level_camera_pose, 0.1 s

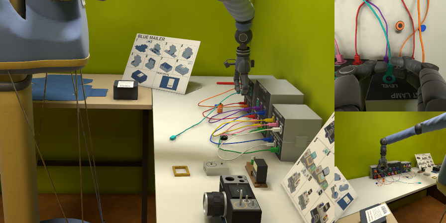R 354 536 1948, 7 99 8, -6 -7 100, 6, tips 0 -17 158, 15 8 159, -15 15 160. Base. Camera 640, 1 31 95, 100 -3 0
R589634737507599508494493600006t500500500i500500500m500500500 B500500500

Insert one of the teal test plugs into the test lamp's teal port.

R590634737507599508494493600000t500511494i500492496m500490495
